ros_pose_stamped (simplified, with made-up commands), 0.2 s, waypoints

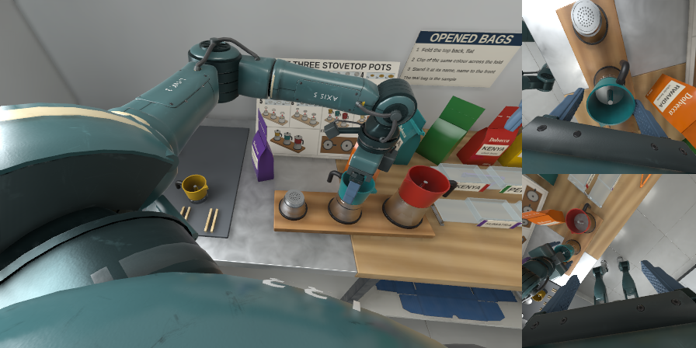R 478 -54 376, 0 0 -100, 0 -100 0, 110. L 488 147 129, 2 0 -100, 98 20 1, 86. Base. Head 45 47. Camera 86 56 536, 48 48 -73, 71 -71 0
right_pose: {position: {x: 0.4776, y: -0.0545, z: 0.3762}, orientation: {x: 1.000, y: 0.000, z: 0.000, w: 0.000}}
right_gripper: {position: 0.1100}
left_pose: {position: {x: 0.4881, y: 0.1474, z: 0.1294}, orientation: {x: 0.633, y: 0.774, z: 0.004, w: 0.007}}
left_gripper: {position: 0.0859}
base: {forward: 0.0000, left: 0.0000, turn_left: 0.000}
head: {pan: 0.786, tilt: 0.819}

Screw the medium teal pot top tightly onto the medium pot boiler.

right_pose: {position: {x: 0.4775, y: -0.0544, z: 0.3762}, orientation: {x: 1.000, y: 0.000, z: 0.000, w: 0.000}}
left_pose: {position: {x: 0.4884, y: 0.1475, z: 0.1256}, orientation: {x: 0.633, y: 0.774, z: 0.004, w: 0.007}}
left_gripper: {position: 0.0459}
base: {forward: -0.0001, left: 0.0001, turn_left: 0.000}
